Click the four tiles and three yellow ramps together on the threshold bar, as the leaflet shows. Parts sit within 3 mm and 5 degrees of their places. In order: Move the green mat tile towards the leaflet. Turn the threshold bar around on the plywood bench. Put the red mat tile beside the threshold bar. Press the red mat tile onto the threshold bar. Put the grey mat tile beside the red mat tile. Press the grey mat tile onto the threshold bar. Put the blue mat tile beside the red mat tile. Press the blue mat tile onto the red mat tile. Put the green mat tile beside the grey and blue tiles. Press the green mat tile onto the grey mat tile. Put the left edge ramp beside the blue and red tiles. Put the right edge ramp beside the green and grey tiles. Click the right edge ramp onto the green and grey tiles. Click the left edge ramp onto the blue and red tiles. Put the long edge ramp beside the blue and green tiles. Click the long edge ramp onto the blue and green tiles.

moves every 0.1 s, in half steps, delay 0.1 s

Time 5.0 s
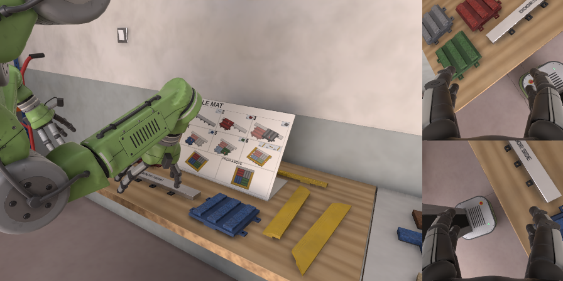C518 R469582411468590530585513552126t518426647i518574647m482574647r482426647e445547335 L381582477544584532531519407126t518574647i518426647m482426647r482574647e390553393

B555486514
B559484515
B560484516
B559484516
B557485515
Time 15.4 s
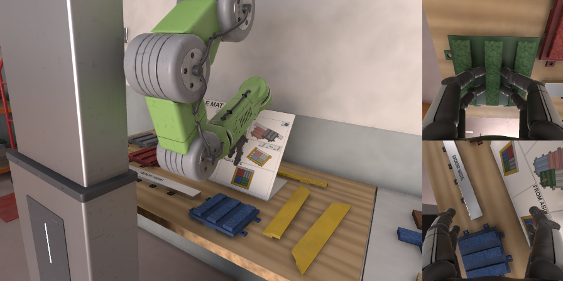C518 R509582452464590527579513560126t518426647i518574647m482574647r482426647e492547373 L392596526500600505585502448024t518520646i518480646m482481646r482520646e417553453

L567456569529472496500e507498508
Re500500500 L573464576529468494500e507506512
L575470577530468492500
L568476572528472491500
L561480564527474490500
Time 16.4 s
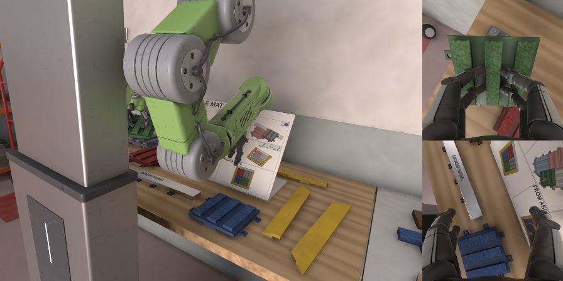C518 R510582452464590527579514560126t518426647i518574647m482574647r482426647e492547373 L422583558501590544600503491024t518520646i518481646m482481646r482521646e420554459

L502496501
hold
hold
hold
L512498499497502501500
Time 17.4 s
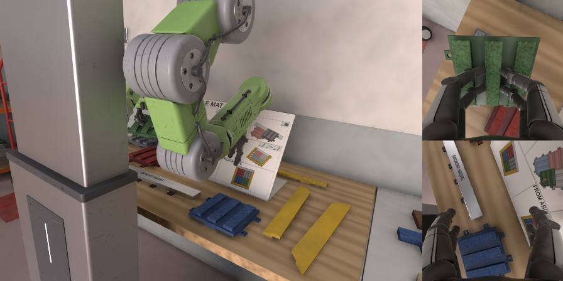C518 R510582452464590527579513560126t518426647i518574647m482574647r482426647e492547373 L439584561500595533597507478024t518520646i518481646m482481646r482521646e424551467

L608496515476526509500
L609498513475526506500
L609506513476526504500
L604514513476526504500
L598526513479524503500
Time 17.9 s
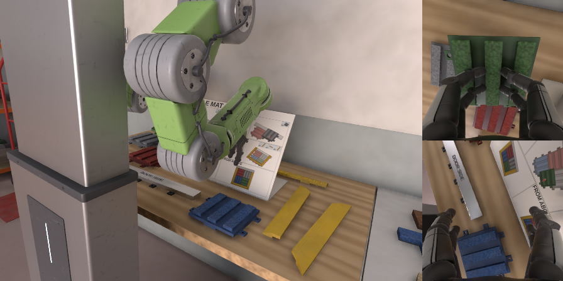C518 R510582452464590527579513560126t518426647i518574647m482574647r482426647e492547373 L466586564499599512589506456024t518520646i518481646m482481646r482521646e437539486

L585538511482522500500
L563548507487516499500
L539554503492510498500
L518550500
L506540501501502498500
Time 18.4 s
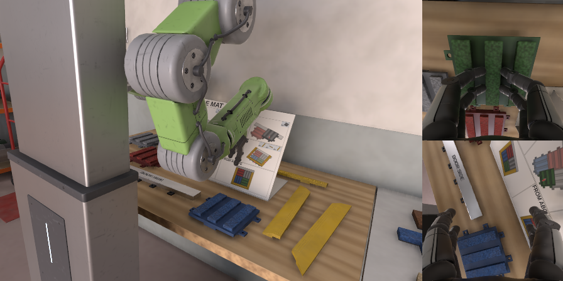C518 R510582453464590527579514560126t518426647i518574647m482574647r482426647e492547373 L481599565498600500583501444024t518520646i518481646m482481646r482521646e447534496

L500530500
L498522499
L498514499
L499510497
L499506497
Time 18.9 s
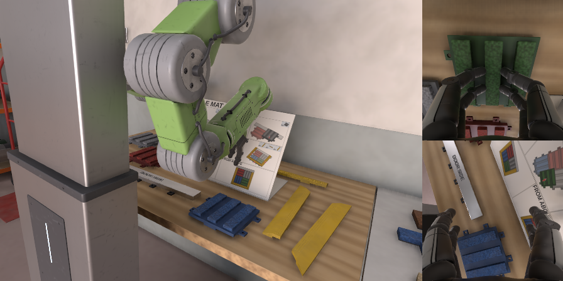C518 R510582452464589527579514560126t518426647i518574647m482574647r482426647e492547373 L481605566499600501583501444024t518520646i518481646m482481646r482521646e447536496

L499504497
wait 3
Lt500494498i500508498m500508498r500492498
Lt501500500i500501500m500501500r500499500
Lt500501500i500499500m500499500r500501500
Lt500502500i500499500m500498500r500502500
Lt500502500i500498500m500498500r500502500
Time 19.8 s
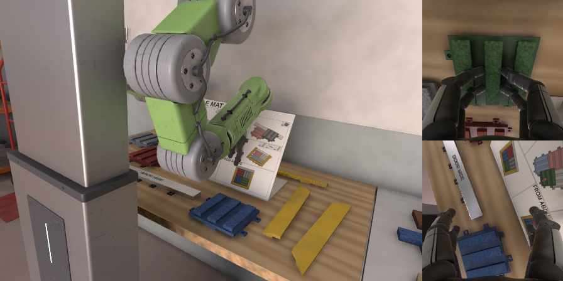C518 R510582452464589527579514560126t518426647i518574647m482574647r482426647e492547373 L481605566499600501583501444029t519523646i518477646m482478646r482523646e447536496

Lt500503500i500498500m500498500r500503500
Lt500503500i500498500m500497500r500503500
Lt500503500r500503500
Lm500497500
L499502497t500503501r500503501
L499496497
L499486497
L499470497t499500500r500501500
L499458497t500499500i500499500r500499500
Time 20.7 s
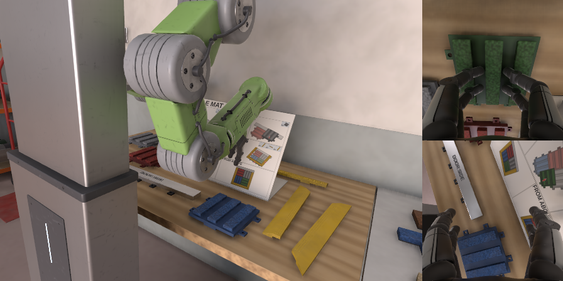C518 R510582453464589527579514560126t518426647i518574647m482574647r482426647e492547373 L481603566499600501583501444033t518526647i518477646m482475646r482526646e446535496

L499458497i500498500
L498468499
L498482499
hold
L501498498
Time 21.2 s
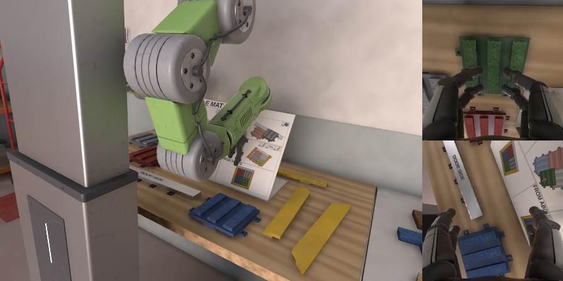C518 R510582452464589527579514560126t518426647i518574647m482574647r482426647e492547373 L481596566499600501583501444034t519525647i518475646m482475646r482525646e446533496

hold
hold
hold
B499502500
B497509500
B493519500
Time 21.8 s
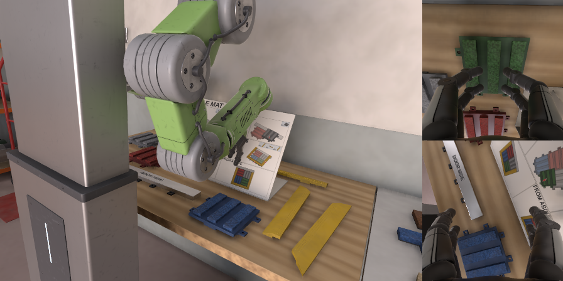C518 R509582453464589527579514560126t518426647i518574647m482574647r482426647e491547373 L480596566499600501583502444034t519525647i518475646m482475646r482525646e445533496

B489529500
B486538500
B483547500
B480553500
B479558500
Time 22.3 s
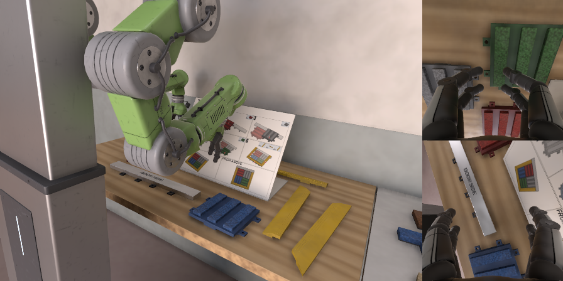C518 R486582458464589527579514560126t518426647i518574647m482574647r482426647e468547378 L457596571499600501583501444034t519525647i518475646m482475646r482525646e423533502

B478561500
B477563500
B477562500
B478560500
B479557500
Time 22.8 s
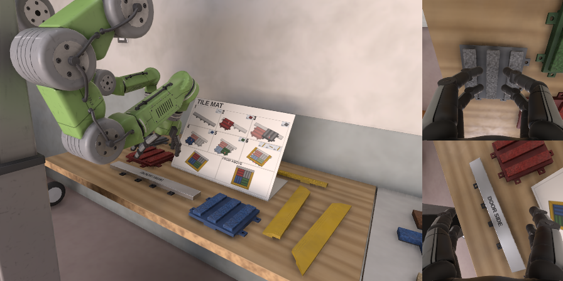C518 R448582468465590527579513560126t518426647i518574647m482574647r482426647e435547387 L420596581499600501583501444034t519525647i518475646m482475646r482525646e389533511

B481551500
B483545500
L504498497500500500500 B486537500
B490528500
B494518500
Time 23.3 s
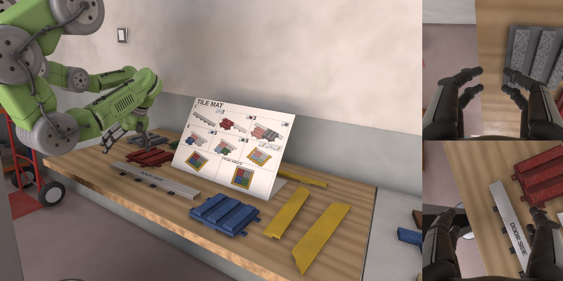C518 R428582473465590527579513560126t518426647i518574647m482574647r482426647e411547393 L399596586500600500583501444034t519525647i518475646m482475646r482525646e366533517

hold
hold
hold
hold
hold
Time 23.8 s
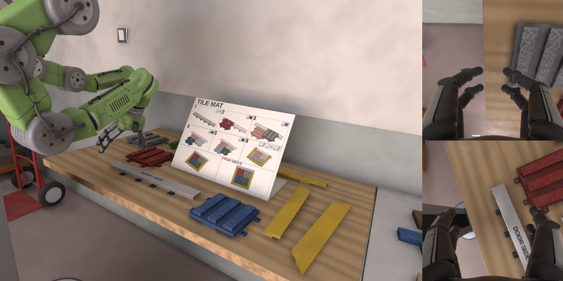C518 R428583473464589527579514560126t518426647i518574647m482574647r482426647e410547394 L399596586499600501583501444034t519525647i518475646m482475646r482525646e364533517

hold
L496498498
hold
hold
R504500497499500497500t500502500i500498500m500498500r500502500 L501494498505498498500t500501500i500499500m500499500r500501500
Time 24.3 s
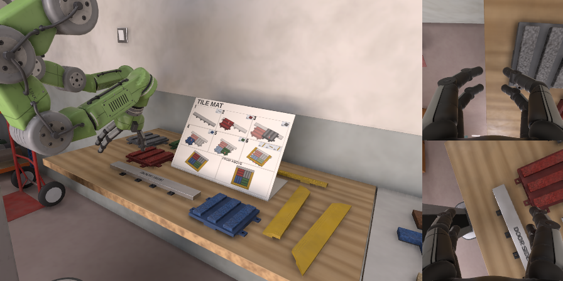C518 R427582473464590527579514560126t518426647i518574647m482574647r482426647e409547394 L398596586499600501583501444034t519525647i518475646m482475646r482525646e364533517

R504502497498498495500t500508500i500492500m500492500r500508500 L499488497511496494500
R505504498497496492500t500512500i500488500m500488500r500512500 L496482494520494490500
R510508498496494489500t500511500i500489500m500489500r500511500 L496474494527490484500
R515510496494492484500t500508500i500489500m500489500r500511500 L494466493536488479500
R520514496493490481500t500506500i500489500m500489500r500511500 L495462496540486477500
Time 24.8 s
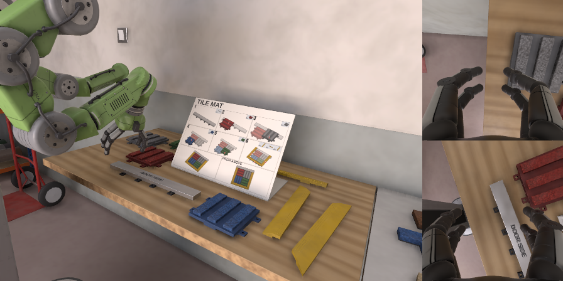C518 R430585473473594521577508564102t518441647i518558647m482558647r482442647e411548395 L398589586512596525587502451036t519526647i518474646m482475646r482526646e357542505

R526516497490488478500t500505500i500489500m500489500r500511500 L496464494538488476500
R530518496489486477500t500505500i500489500m500489500r500511500 L497468496534490478500
R535520496490484478500t500507500i500489500m500489500r500511500 L497474496528492482500
R537522497492482479500t500508500i500489500m500489500r500511500 L497480496520492485500
R537524497491482481500t500509500i500496500m500496500r500504500 L496486498514494489500
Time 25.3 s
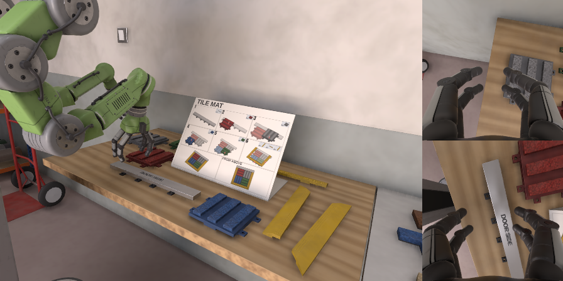C518 R440590472489599510567500574075t518451647i518542647m482542647r482458647e414550399 L398582586524583550591497459036t519526647i518474646m482475646r482526646e350551489

R533524496492484485500t500509500i500495500m500495500r500505500 L498492499510498493500
R529522496493484490500t500509500 L498496499506500496500
R527520495493486490500t500500499i500495499m500495499r500505499
R524518496495488491500t500513498i500475495m500475495r500525495
R519516498494490493500t500503500i500499500m500499500r500501500 L501498498
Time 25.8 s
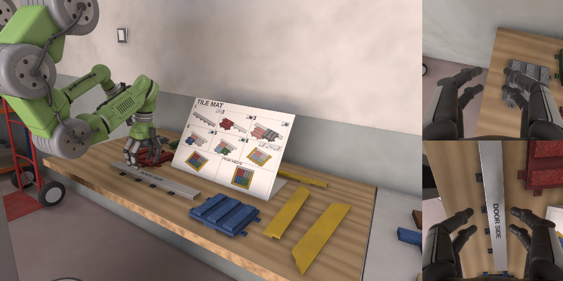C518 R447596471497600503557499582050t518463646i518528645m482528645r482472645e416553402 L398581586526581553591497459036t519526647i518474646m482475646r482526646e348552487

R514512498495494496500t500514499i500487498m500487498r500513498
R510510498497494496500t500497501i500512502m500512502r500488502
R508506497
R505504498499498497500
hold
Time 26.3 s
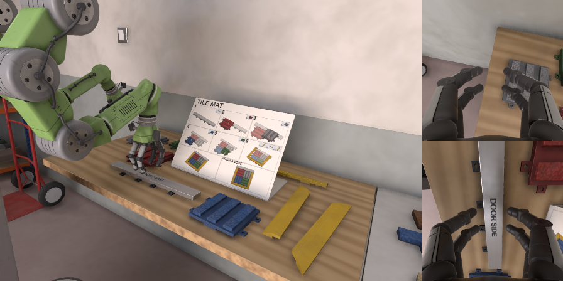C518 R450599471499600500554500584058t518463647i518536647m482536647r482464647e417554404 L398581586526581553591497459036t519526647i518474646m482475646r482526646e348552487

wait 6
R499498497
hold
hold
hold
R510506493
R518512489
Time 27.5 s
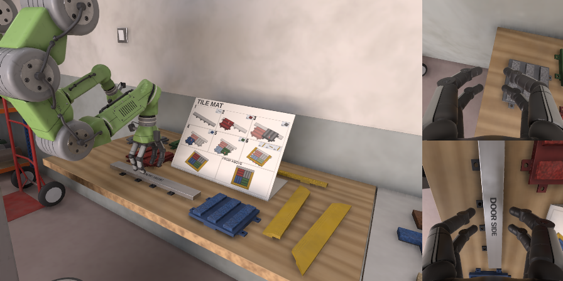C518 R451599470500600500554500584060t518462647i518538647m482538647r482462647e416555404 L398581586526581553591497459036t519526647i518474646m482475646r482526646e348552487

R518520489
R513526491
R507526494
R502522496
R499518497
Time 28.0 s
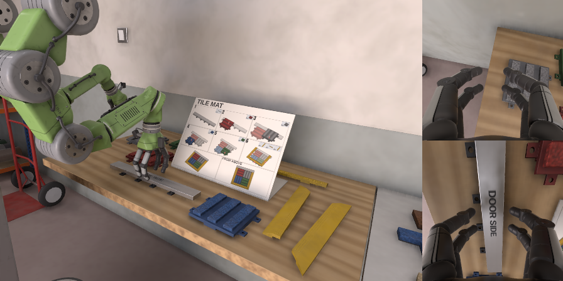C518 R454605468499600500554500584060t518462647i518538647m482538647r482462647e416557403 L398581586526581553591497459036t519526647i518474646m482475646r482526646e348552487

R498514499
R498510499
R498506499
R499504497
hold
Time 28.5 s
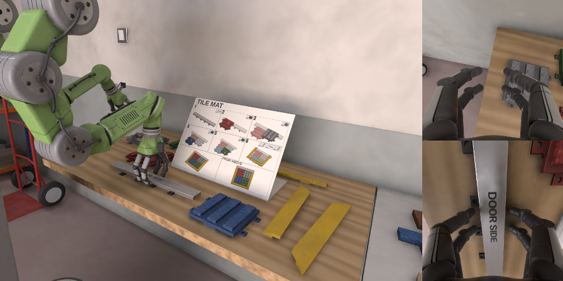C518 R454608469500600500554500584060t518462647i518538647m482538647r482462647e416558403 L398581586526581553591497459036t519526647i518474646m482475646r482526646e348552487

hold
Rt500503500i500497500m500497500r500503500
Rt500505500i500495500m500495500r500505500
Rt500505500
Rt500506500i500495500m500495500r500505500
Rt500506500i500495500m500495500r500505500
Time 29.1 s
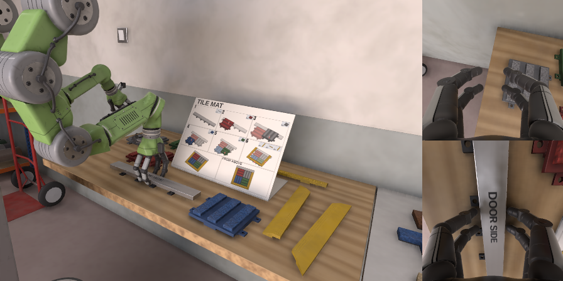C518 R454608468500600500554500584048t518469647i518533647m482533647r482467647e415558402 L398581586526581553591497459036t519526647i518474646m482475646r482526646e348552487

Rt500506500i500495500m500495500r500505500
Rt500506500i500494500m500494500r500506500
Rt500503500i500499500m500499500r500506500
Rt500501500r500506500
Rt500506498i500493498m500493498r500506498
Rt500512496i500483495m500482495r500514495
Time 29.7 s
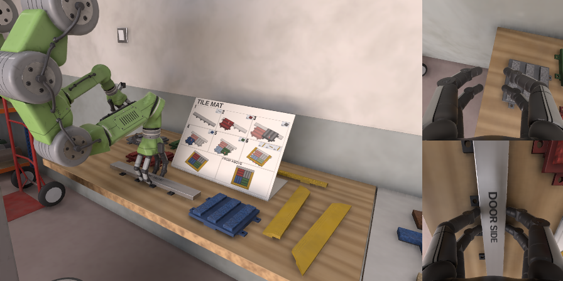C518 R454608468500600500554500584040t518473647i518530647m482530647r482473647e415558402 L398581586526581553591497459036t519526647i518474646m482475646r482526646e348552487

Rt500518494i500474492m500474492r500522492
R500498500i500473491m500473491r500523492
R500494500t500517494i500474492m500474492
R498492499i500475492m500475492
R498486499e503502504
R500480500e502502505
R500480500501500498500
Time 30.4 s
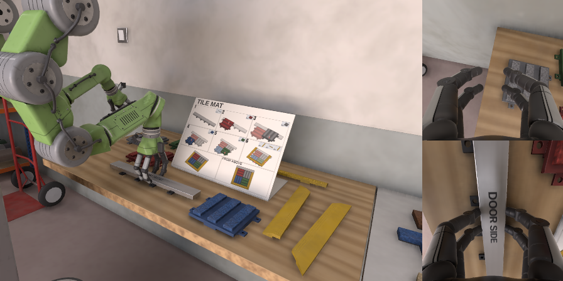C518 R454606468500600500554500584039t518474647i518529646m482529647r482474646e416558403 L398581586526581553591497459036t519526647i518474646m482475646r482526646e349552487

R500484500
R498486499
R499488497
hold
hold
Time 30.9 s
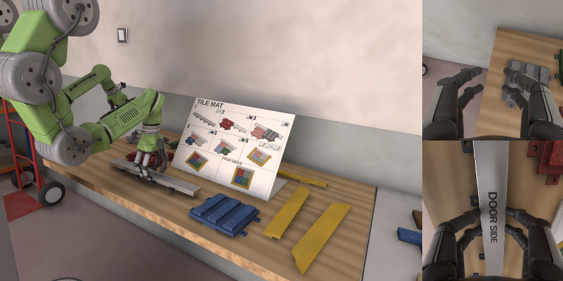C518 R454605468500600500554500584039t518474647i518529646m482529647r482474646e416557403 L398581586526581553591497459036t519526647i518474646m482475646r482526646e349552487

hold
R496478498500498500500
R492462498500494500500
R478452494500480500500
R465450490500466500500
R451458486500454500500
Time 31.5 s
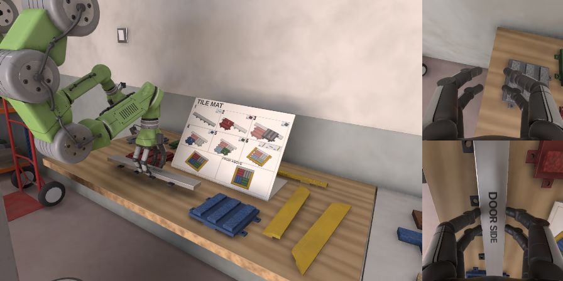C518 R450596468500600500541500591039t518474647i518529646m482529647r482474646e415554401 L398581586526581553591497459036t519526647i518474646m482475646r482526646e349552487

R444472487500446500500e494482471
R441484486497444501500e497482468
R441490486497444501500e501486470 Le502502501
R442496486499444502500
R443498489499442502500
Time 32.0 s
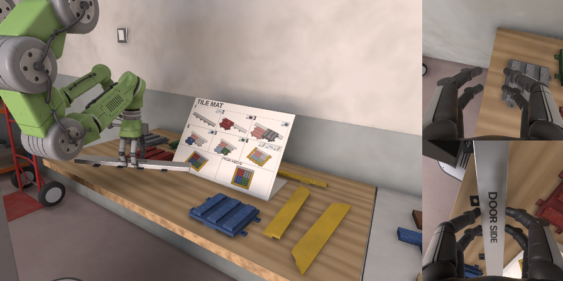C518 R434593464501600500492500600039t518474647i518529646m482529647r482474646e415551393 L398581586526581553591497459036t519526647i518474646m482475646r482526646e349552487

R444496492499442502500
R446496493499442502500
R448496498502442501500
R449496500502442501500
R452494504499442502500
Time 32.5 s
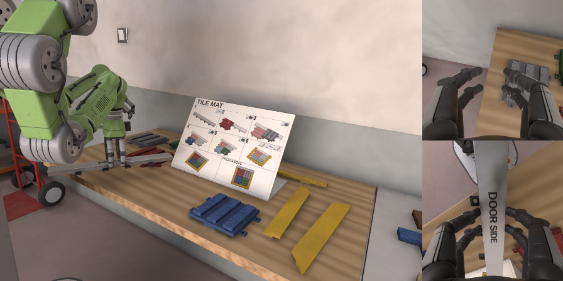C518 R420593464501600500441500581039t518474647i518529646m482529647r482474646e419552390 L398581586526581553591497459036t519526647i518474646m482475646r482526646e349552487

R455494506499444502500
R456496510499444502500
R457496511500442500500e509494519 Le500502500
R460494514500442500500e505494522
R461494517499442502500e502492525 Le500502500
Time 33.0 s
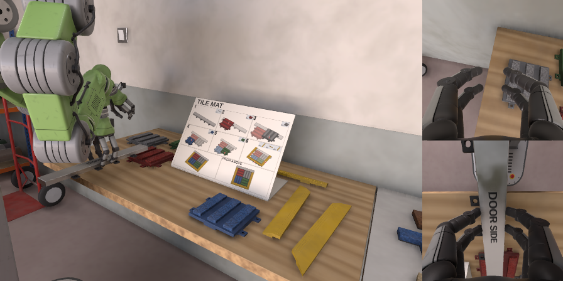C518 R410593466501600500410501544039t518474647i518529646m482529647r482474646e422552394 L398581586526581553591497459036t519526647i518474646m482475646r482526646e349553487

R461494522499442502500e499498530
R465496523499444502500e496494531 Le501504503
R468496527501444503500e494500532
R470494530502442501500e492498536
R471494533500442500500e489500539
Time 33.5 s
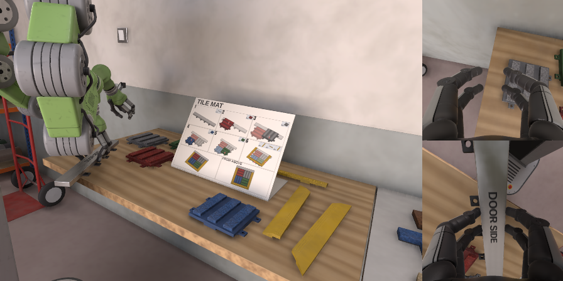C518 R400593473500600499400500492039t518474647i518529646m482529647r482474646e420552403 L398581586526581553591497459036t519526647i518474646m482475646r482526646e349553487

R473494534500442500500e487502542
R476496537502442501500e488500541
R477496540502444501500e486498540
R478502538499446502500e485504542 Le499492497
R479510536500446500500e486510540
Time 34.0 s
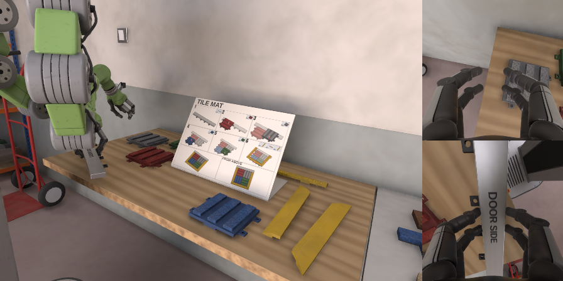C518 R393594485500600499422500438039t518474647i518529646m482529647r482474646e417552415 L398581587526581553591497459036t519526647i518474646m482475646r482526646e349553487

R483520532502454501500
R486530525502464501500
R491534515502476501500
R495534506502486501500
R498528499
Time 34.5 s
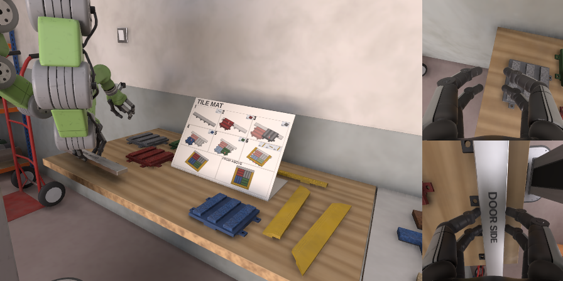C518 R390602491500600499444499417039t518474647i518529646m482529647r482474646e415556420 L398581587526581553591497459036t519526647i518474646m482475646r482526646e349553487

R501518498
R502512496
R502508496
R499504497
R501500498
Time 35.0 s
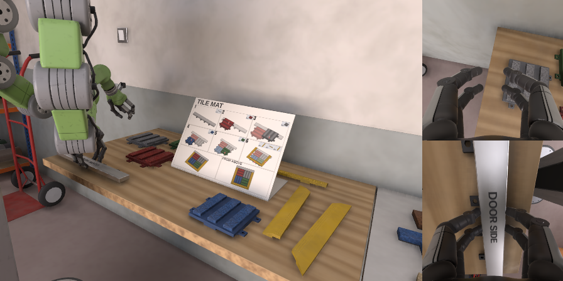C518 R390608491500600499444499417039t518474647i518529646m482529647r482474646e415558420 L398581586526581553591497459036t519526647i518474646m482475646r482526646e349553487

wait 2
R499494497
hold
R499500497t500513497i500481495m500481495r500518495
Rt500504499i500493499m500493499r500506499
Rt500499500i500501500m500501500r500499500
Rt500499500i500501500m500501500r500499500
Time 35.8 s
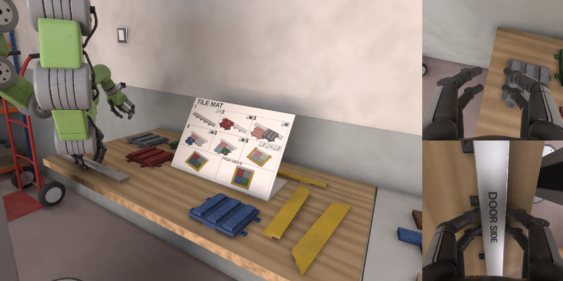C518 R390608491500600500444500417043t518472647i518530647m482531647r482472647e415558419 L398581586526581553591497459036t519526647i518474646m482475646r482526646e349553487

Rt500498500i500502500m500502500r500498500
Rt500498500i500502500m500502500r500498500
Rt500494500i500505500m500505500r500494500
Rt500494500i500505500m500505500
Ri500503500m500503500
hold
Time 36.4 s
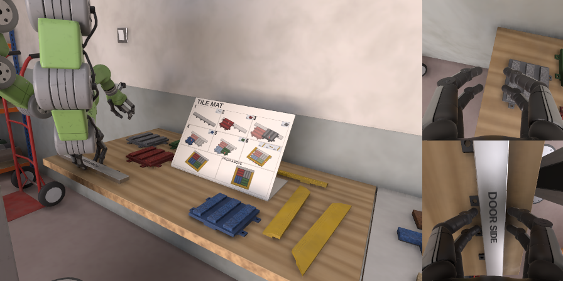C518 R390608491500600500444500417054t518466647i518535647m482535647r482466647e415558419 L398581586526581553591497459036t519526647i518474646m482475646r482526646e349553487

R501496498
R501490498r500499500
R501482498
R501468498
R499456497
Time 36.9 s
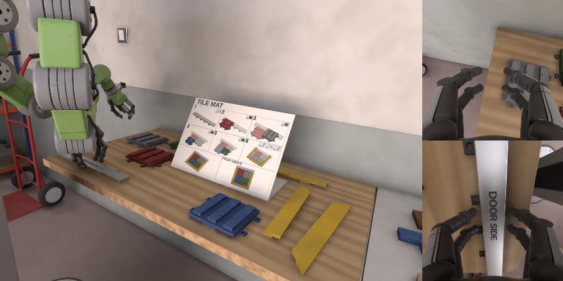C518 R390603491500600500444500417054t518465647i518535647m482535647r482465647e415557420 L398581586526581553591497459036t519526647i518474646m482475646r482526646e349553487

R499456497
R498462499
R501472498
R501482498
R501490498
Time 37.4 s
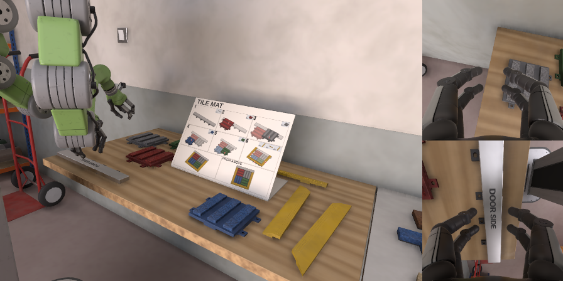C518 R390596491500600500444500417054t518465647i518535647m482535647r482465647e414554421 L398581586526581553591497459036t519526647i518474646m482475646r482526646e349553487

hold
hold
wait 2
R506496501504506500500t500505500i500495500m500495500r500505500
R514492504511512501500
R524486509518522504500t500506500i500495500m500495500r500505500
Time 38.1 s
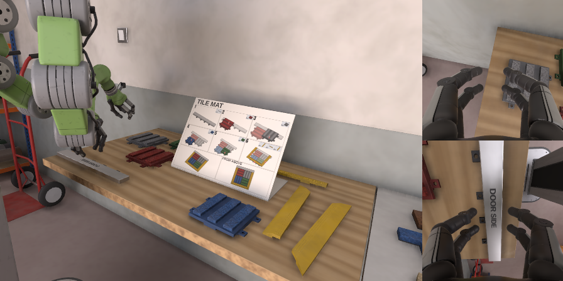C518 R391595492500600502442501419051t518467647i518534647m482534647r482467647e415554420 L398581587526581553591497459036t519526647i518474646m482475646r482526646e349553487

R538482513525532507500t500506500i500494500m500494500r500505500
R549478518533542511500t500502499i500497499m500497499r500503499
R556478522536548512500t500507498i500489497m500489497r500511497
R561478524535552514500t500502499i500497499m500497499r500503499
R562480527534552518500t500508499i500490498m500490498r500509498
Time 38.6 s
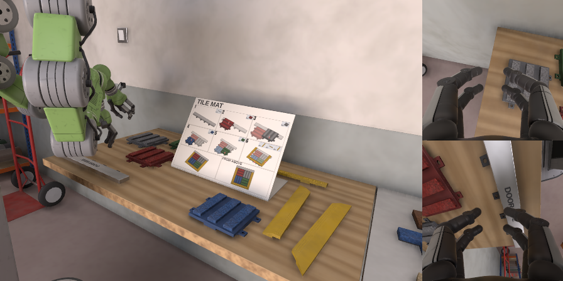C518 R404589498497595531414513451031t518476645i518523645m482523645r482477645e419558408 L398581586526581553591497459036t519526647i518474646m482475646r482526646e349553487

R563484530529552518500t500498501i500503501m500503501r500497501
R565490530522554519500
R566498533513556519500i500505502r500495502
R568508534506558520500
R568516534500558520500m500501501
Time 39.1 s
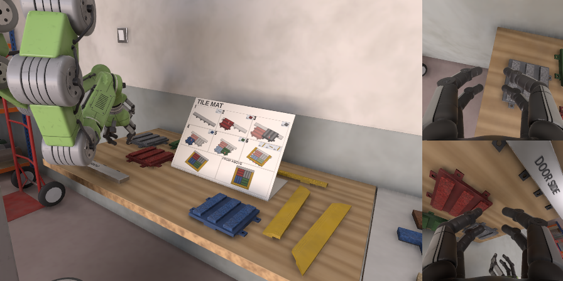C518 R422588507501588547400501501036t518474646i518526647m482526646r482474646e419559405 L398581586526581553591497459036t519526647i518474646m482475646r482526646e349553487

R566520533493556519500
R560522532492550518500
R552520526491544514500
R541516521493536510500 L499498497
R533514515494530508500
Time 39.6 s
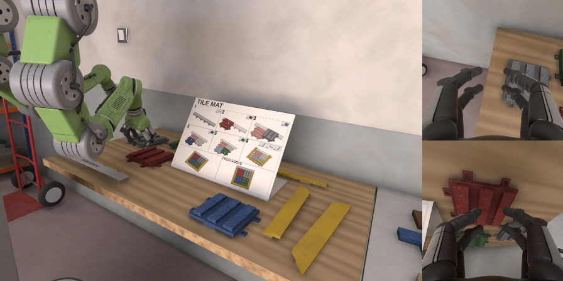C518 R438593515506592539411488543036t518474646i518526647m482526647r482474647e421558418 L398581586526581553591497459036t519526647i518474646m482475646r482526646e349553487

R524510509495520506500
R514504507496512503500
R505502503497506501500
R502500501500502500500
hold
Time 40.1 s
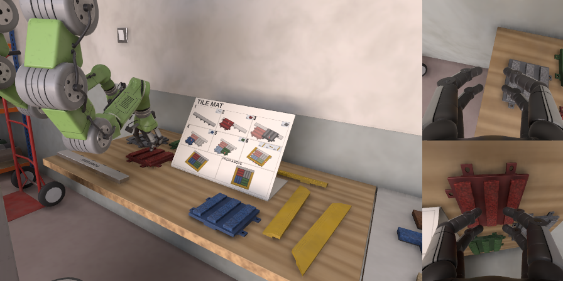C518 R441595517507593536417486553036t518474646i518526647m482526647r482474647e422557422 L398581586526581553591497459036t519526647i518474646m482475646r482526646e349553487

hold
hold
R500500500493500501500
R501502503485500504500e509494537
R502504510476500504500e507498528 Le500494500
R503506512471500506500
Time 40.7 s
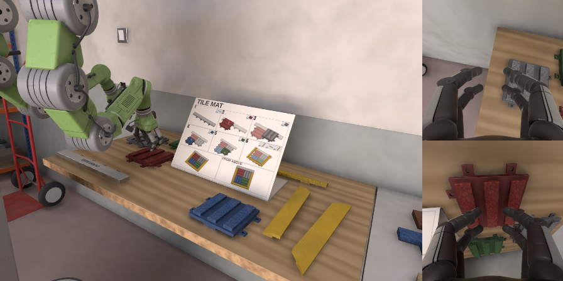C518 R442596518506596527417490555036t518474646i518526647m482526647r482474647e423556428 L398581586526581553591497459036t519526647i518474646m482475646r482526646e349553487

R502506514466500506500
R503510512468500507500
R503514508475500506500
R503518504480500504500
R502520501
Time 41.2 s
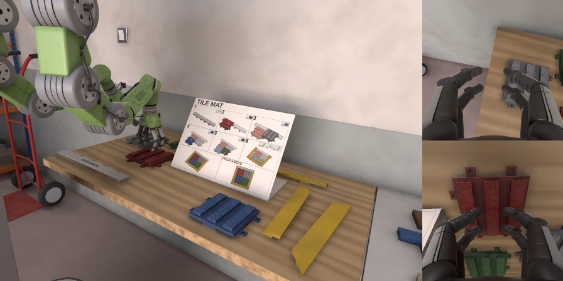C518 R442600520500600503417499556036t518474646i518526647m482526647r482474647e427549445 L398581587526581553591497459036t519526647i518474646m482475646r482526646e348552487

R500520500
R499520497
R499516497
R499514497
R501510498
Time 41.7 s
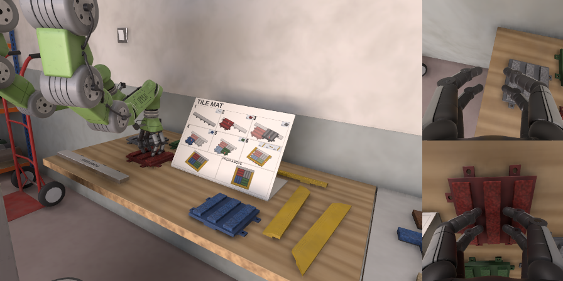C518 R442605521500600500417500556036t518474646i518526647m482526647r482474647e427550445 L398581586526581553591497459036t519526647i518474646m482475646r482526646e348552487

R501506498
hold
hold
Rt500502500i500497500m500497500r500503500
Rt500505500i500495500m500495500r500505500
hold
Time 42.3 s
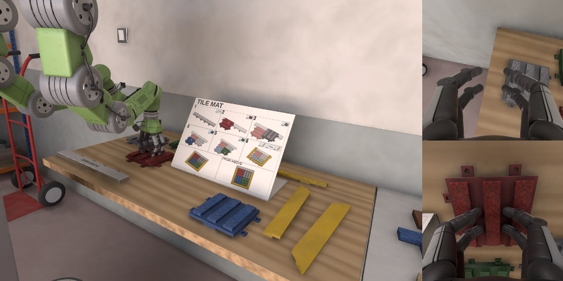C518 R442605521500600501417500556034t518475646i518525647m482525647r482474647e427550445 L398581586526581553591497459036t519526647i518474646m482475646r482526646e348552487

Rt500505500i500495500m500495500r500505500
Rt500505500i500495500m500495500r500505500
Rt500499500i500495500m500495500r500505500
Rt500499500i500495500m500499500r500502500
Rt500504499i500496499m500495499r500504499
